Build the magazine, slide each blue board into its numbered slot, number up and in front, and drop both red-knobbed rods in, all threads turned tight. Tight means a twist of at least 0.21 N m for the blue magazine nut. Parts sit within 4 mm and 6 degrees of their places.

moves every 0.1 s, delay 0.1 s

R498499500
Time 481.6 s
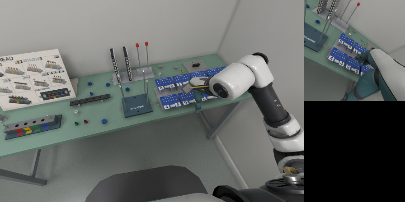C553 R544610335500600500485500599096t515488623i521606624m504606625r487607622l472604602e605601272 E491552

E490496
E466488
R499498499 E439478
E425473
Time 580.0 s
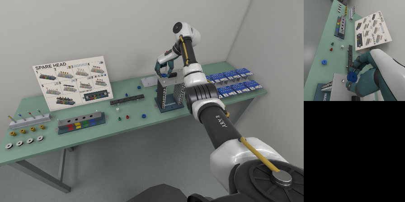C546 R520611405499600500400499504021t516526625i524561625m506563626r489543556l478542551e544582331 E472545

R501511498501499499500
R500507498
hold
hold
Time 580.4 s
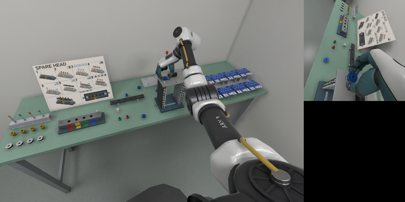C546 R521614405500600500400500503021t516526625i524561625m506563626r489543556l478542551e544583330 E472545

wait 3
R499497497t500512497i499495498m500494497
hold
R499498497
hold
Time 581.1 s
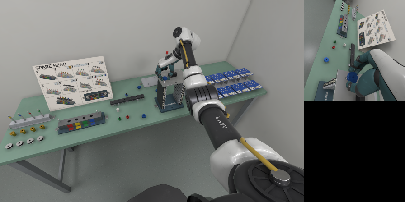C546 R521614405500600500400500503021t515526625i524561625m507563625r489543556l478542551e544583330 E472545

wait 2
R499500497
R498503496
R498505497
R499505497
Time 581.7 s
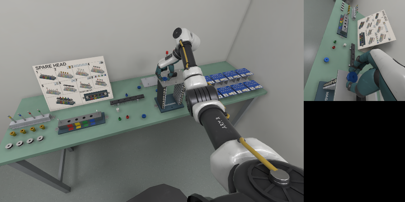C546 R520616404500600500400500503021t515526625i524561625m507563625r489543556l478542551e545585329 E472545

R500505498
R500504498500501501500
hold
R500499498500500500500
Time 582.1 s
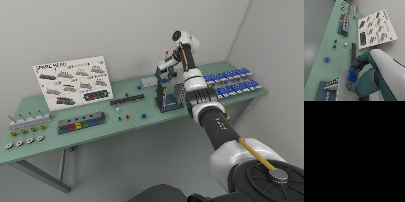C546 R520618404500600500400500503021t515526625i524561625m507563625r489543556l478542551e545586329 E472545

hold
hold
R500498498500502500500t502513497i498494499
R501498499500505500500t502514497m500493498
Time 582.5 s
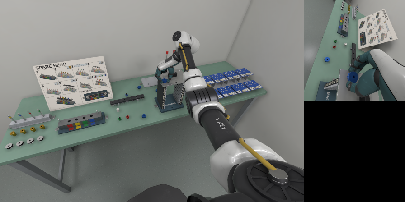C546 R520618404500600500400500503021t515526624i524561625m507563625r489543556l478542551e545585329 E472545

R501498499500514500500
R501498499500524500500t502515496i499492497m499492497
R501498498500537500500m499491496
R501499498500547500500
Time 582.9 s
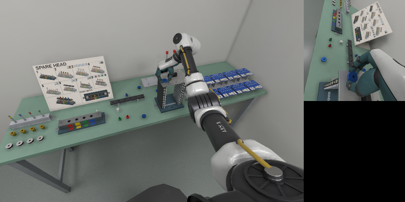C546 R521618405500600500404500526020t515527624i524562626m506564626r489543556l478542551e550594324 E472545

R500498498500552500500
R500498498500554500500
R500498498500554499500
R500498498500555499500
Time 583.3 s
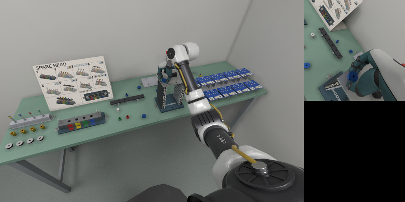C546 R520618405499600500443500583020t515528624i524562625m506564625r489543556l478542551e549607316 E472545

R500498498500554499500
R501498497500554499500
R500498497500554499500
R500498497500555499500
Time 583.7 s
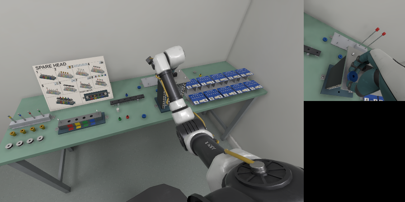C546 R521618405499600500513500599020t516528624i524562625m506564625r489543556l478542551e532610313 E472545

R500498497499555499500
R500498497499554499500
R499498497499553499500
R499498497499551499500
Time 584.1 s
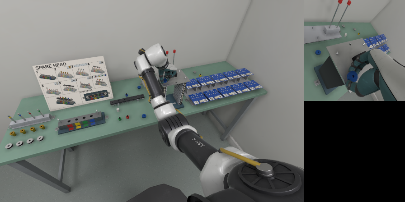C546 R521618405499600500576500565020t516528624i524562625m506564625r489543556l478542551e518600317 E472545

R499498496499544499500
R499498496500534499500
R499498497500520500500
R499497496499509500500
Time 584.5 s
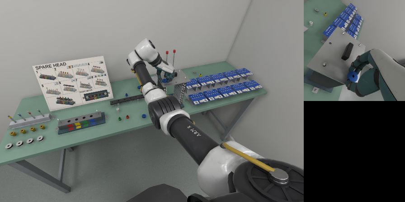C546 R521618405500600501599500515020t516528624i524562625m506563625r489543556l478542551e513586323 E472545

hold
hold
R499498497500496500500t499511498i498492498m500493498
R498498497500491500500t500504499i499497499m500497499
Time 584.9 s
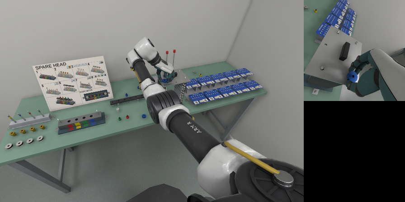C546 R521618405500600500599500511020t517528624i524562625m506563625r489543556l478542551e513586323 E472545

R499498497500482500500t500499500i500501500m500501500
R498498497499473500500t500497500i500503500m500503500
R499498497499461500500t499495500i500504500m500505500
R499498498500451500500t499495500i500507500m500507500r500498503l500500502
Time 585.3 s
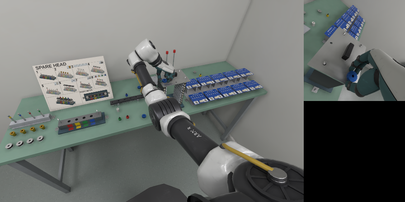C546 R521618405500600500592500538026t517525625i524566626m506566625r489543556l478542551e516597319 E472545

R500499498501446500500t499498500i500506499r500498507l501498505
R500498499501445500500t499500500m500502500l500499503
R500498499500446500500t499501500i500501500r500500503l501498505
R500497499500445500500i500499500r500500502l501499504
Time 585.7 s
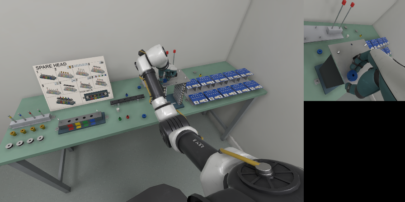C546 R521618405500600500543500590034t516522625i524572625m506571625r490541562l478540555e529609314 E472545

R499498498500445500500r500500502l501499503
R499498498500444500500l500500502
R499498498500444500500r500500502l500500501
R500497499500444501500
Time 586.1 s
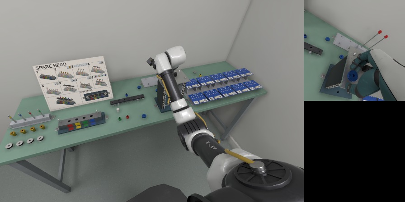C546 R521618405501600500469500595033t516523625i524571625m506571625r490541564l478539559e546608315 E472545

R500497499500445501500
R500497499500446501500
R500498499499450501500
R500497499499454501500
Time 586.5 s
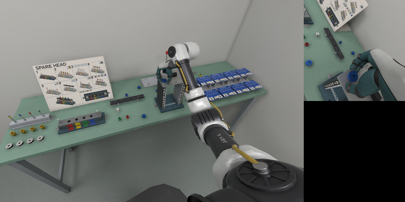C546 R520618405501600500413501549033t516523625i524571625m506571625r490541565l478539559e550597323 E472545

R499497499500460501500
R499497498501466501500r500500501
R500498497501473500500
R500498497500484499500
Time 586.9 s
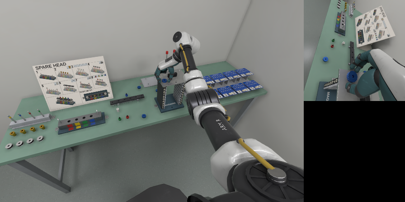C546 R521618405499600500400499499033t516523625i524571625m506571625r490540566l478539559e543581331 E472545

hold
hold
hold
Rt499506500i499496500m500495500
R499498497500501500500
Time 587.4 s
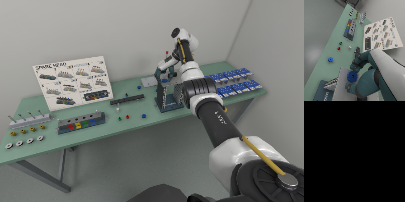C546 R521618405500600500401500489033t516523625i524571625m506571625r490540566l478539559e541577332 E472545

Ri500496500m500495500
R499498497500502500500t500500499i500496500m500495500
Ri500496501m500495500
R500498498501503500500i500496501m500499500
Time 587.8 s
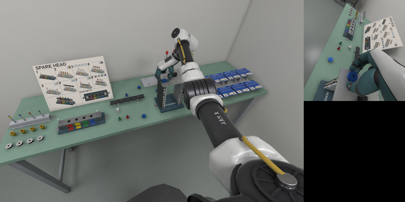C546 R520618405500600500400500491025t515526625i524566625m506565626r490540566l478539559e541578332 E472545

R500498498500512500500i500495500
R501498498500522500500t501500500i500495499
R501498497500532500500t501505499m500495498r500500499
R500498497500539500500t501510498i499494498m500493498r500500497l501500498
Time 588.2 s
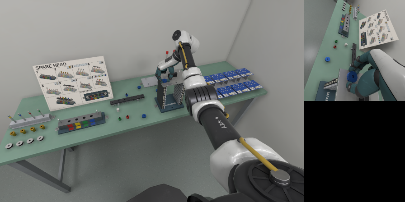C546 R521618405500600500401500511024t515525624i524563626m506565626r490540566l478539559e548590327 E472545

R500498498500546500500t501514497i498492497m499491497
R500498499500550500500m499490496r500500497l501500497
R500498499501553500500r500500497
R501498499501554500500l501500498
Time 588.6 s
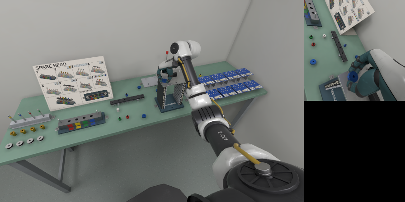C546 R520618404500600499426500567020t515528624i524562625m506564626r490540563l479539557e551604318 E472545

R501498498500554500500r500500497l500500498
R501498498500554500500l500500498
R501498498499554499500
R501498498499554499500r500501497l500501498
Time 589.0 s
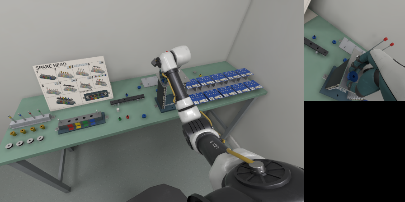C546 R521618405499600500491499600020t515528624i524562625m506564626r490540560l479539554e538610313 E472545

R501498497499554499500
R500498497499554499500
R500498497499554499500t499511497r500501498l500501498
R500498497499554499500
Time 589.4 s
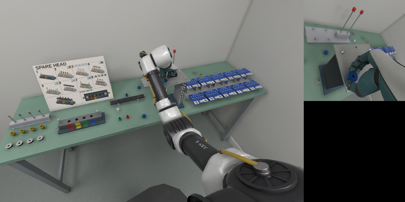C546 R521618405499600500560501580020t516528624i524562625m506564626r490541558l478540553e522604315 E472545

R500498496499549499500
R500498496499541499500m500491497r500502499l500501499
R499498496499527499500
R499497496499513499500
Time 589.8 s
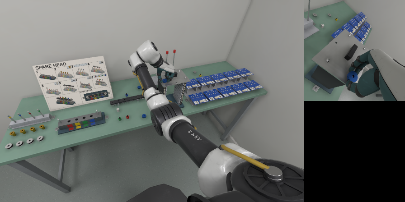C546 R521618405500600501595500530021t516527624i524562625m506564626r490543556l478542551e514591321 E472545

hold
hold
hold
R499498496499496500500t499506499i499496499m500495498
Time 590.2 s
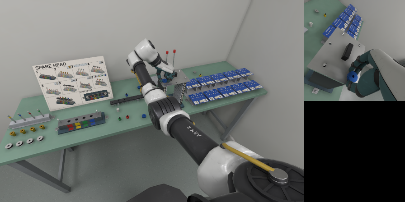C546 R521618405501600501597499523021t516527624i524562625m506564626r490543556l478542550e514590322 E472545

R499498496499491500500t500499500i500499500m500499500
R499498496499483500500t500498500i500502500m500502500
R499498496499474501500t500496500i500504500m500504500
R499499497499462501500t499495500i500508499m500507499r500499502l500499501
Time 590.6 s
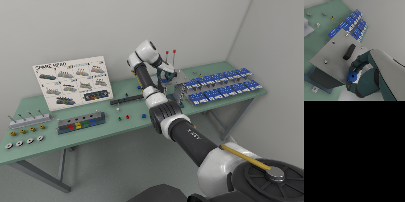C546 R521618404500600501590500543026t516525624i524566626m506566626r490543556l478542550e516597319 E472545

R499499498499453500500t499497500i499507499r500496504l501498505
R499499499500448499500t499500500r500499505l500498504
R500498499500447500500i500501500m500501500r500499503l501498506
R500498499500447500500t500501500m500499500r500501505
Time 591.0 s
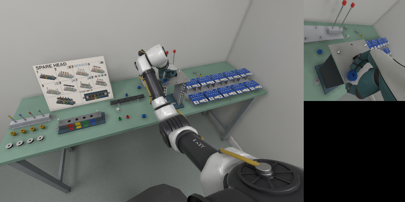C546 R521618405500600500543500590034t515523624i523572625m507572625r490541560l478540555e527608314 E472545

R500498499500447500500m500499500l501499504
R499498499500447500500
R499498498500447501500r500500502
R499498498500447501500
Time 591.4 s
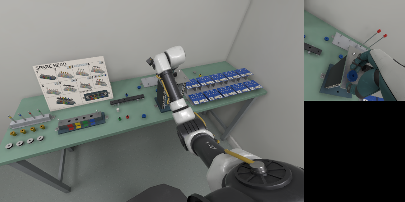C546 R521618405501600500472500596033t515523624i524571625m507571625r490541564l479539559e544609314 E472545

R500498498500448501500r500499501
R500497499500447501500r500499501
R500497499499448501500
R499497499499452501500
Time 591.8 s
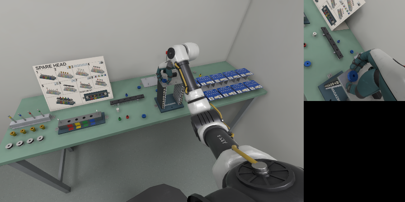C546 R520618405501600500415501553033t515523624i524571625m507571625r490540566l479539559e551599321 E472545

R499497499500457501500
R499498499500462500500
R500498498500467500500
R500497497500474500500
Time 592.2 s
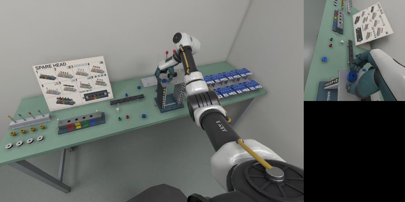C546 R521618405500600499400500503033t515523624i524571625m507571625r490540566l479539559e544584330 E472545

R500497497501485500500
hold
hold
R500498497500500500500
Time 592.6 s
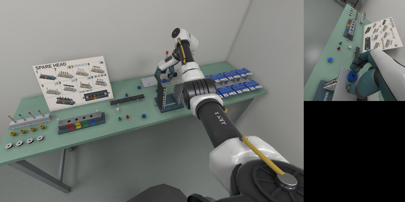C546 R521618405500600500401500489033t515523624i524571625m507571625r490540566l479539559e541578332 E472545

hold
R499498498
hold
hold
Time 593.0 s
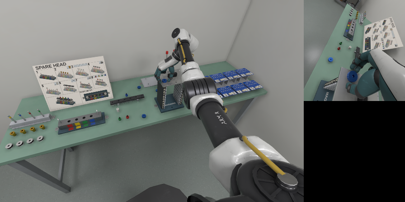C546 R521618405500600500401500489033t515523624i524571625m507571625r490540566l479539559e541577332 E472545

R499498497500501500500t500501500i500499500m500498500
Rt500504500i500496500m500495500
R500498497500501500500
R500497498501501500500t500504500i500496500m500495500
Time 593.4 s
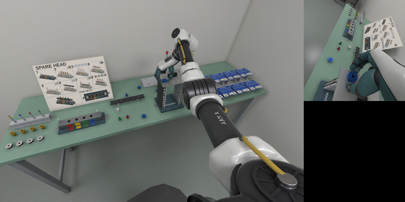C546 R521618405500600500400500490027t515526624i524568625m506567625r490540566l479539559e541578332 E472545

R499498498501502500500t500501500i500496500m500495500
R499498498500503500500t500498500i500496500m500495500
R500498498500512500500i500496500m500499500
R500498498500522500500i500496500
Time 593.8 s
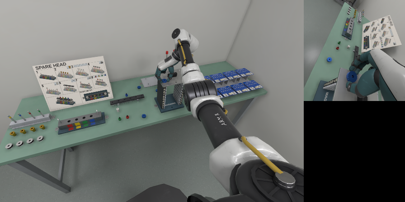C546 R520618405500600500400500497024t515524624i524564625m507563626r490540566l479539559e543581331 E472545

R501499496500533500500t500501500i499500500m500499499
R500498497500540500500t500506499i499499499m500495498
R500498497500545500500t501512498i499496499m499493498r500500497l500501498
R500499498500550500500t501514497i499493498m499490497l501500497
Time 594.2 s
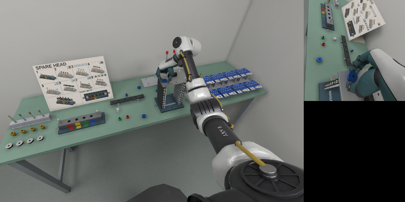C546 R520618405500600500412500547022t515527624i524564625m507564626r490540565l479539559e551598322 E472545

R500499498500553500500l501501497
R499499498500555500500i499493498m500489496r500500497l501501497
R500498498500554500500
R500498498500555500500r500500497l500500498
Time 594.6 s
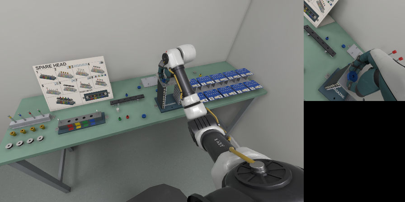C546 R520618405499600500465499594021t515528624i524563625m507564626r491540561l479540555e546609315 E472545

R500499498499555499500r499500497l500500498
R500499498499554499500
R499499497499555499500r500501497l500501498
R499499497499554499500
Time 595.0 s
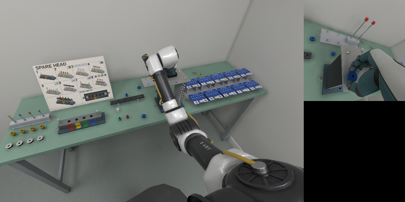C546 R521618405499600501538500592021t516528624i524563625m507564626r490540558l479540553e529609313 E472545

R499499497499554499500
R499498497499555499500r499501499l500501499
R499498497499549499500
R499498497499540499500
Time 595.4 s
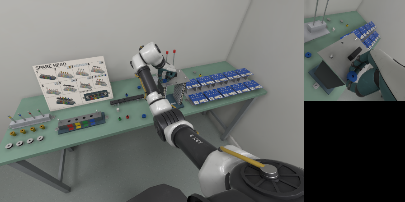C546 R521618405500600501590500544021t516527624i524563625m507563626r490542557l478542551e516597319 E472545

R499498497499527499500m499491496r500501499
R499498497499513500500
hold
hold
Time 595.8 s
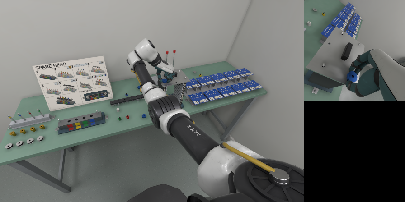C546 R521618405500600500598500521021t516527624i524563625m506563626r490542556l478542551e514589322 E472545

R498498497499496500500t500510498i499495499m500493498
R498498497500491500500t500503499i500498499m500498499
R498498497500482500500t500499500i500501500m500501500
R499498497500473500500t499496500i500503500m500503500
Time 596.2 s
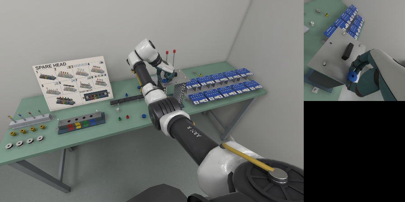C546 R521618405500600501595500531023t517527624i524565625m506564626r490542556l478542551e514593321 E472545

R499499498499461500500t499495500i500504500m500505500
R499499499500453500500t499494500i499505500m500507499r500500503l501498502
R499498499500448500500t499498500i499505500m500506499r500499504l500498505
R500497498501447500500i500503500m500503499r500498507l500499504
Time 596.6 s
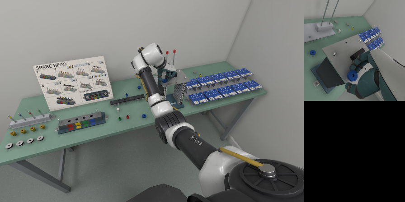C546 R521618405500600500561500579034t516521624i524570625m506571625r490542558l479540553e523605315 E472545

R500498498501446500500i500501500l500499503
R500498498500447500500m500499500r500500504
R500498499500446500500r500500502l500500502
R499497499500447500500r500500502l501500502
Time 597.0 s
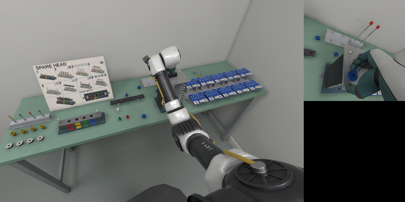C546 R521618405501600500492500600034t515522624i524571625m506571625r490541564l478539556e539610314 E472545

R499498499500446501500r500500502
R499498499500447501500l501500502
R500498499500448501500r500500501
R500497499500447501500
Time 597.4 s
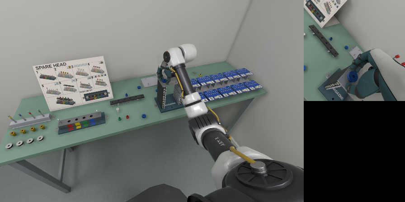C546 R520618405501600500427500569034t515522624i524571625m506571625r490541566l479539559e551603319 E472545

R500497498500451501500
R500497498500456501500
R500498498500462500500
R500498499500467500500
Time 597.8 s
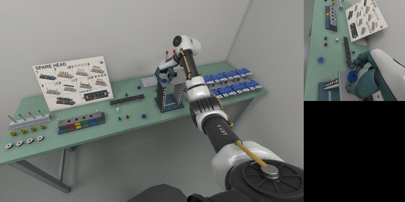C546 R520618405500600500401500513034t515522624i524571625m506571625r490540566l479539559e547588328 E472545

R499498498500474500500
R499497497500485500500
hold
R501498497501499499500
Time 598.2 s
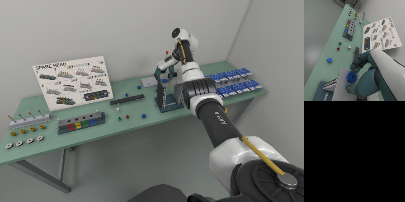C546 R520618405499600499401499489034t515522624i524571625m506571625r490540566l479539559e541577332 E472545

hold
hold
R499498498500501500500t500502500i500497500m500498500
Rt500505500i500495500m500496500
R499498498500502500500i500495500m500496500
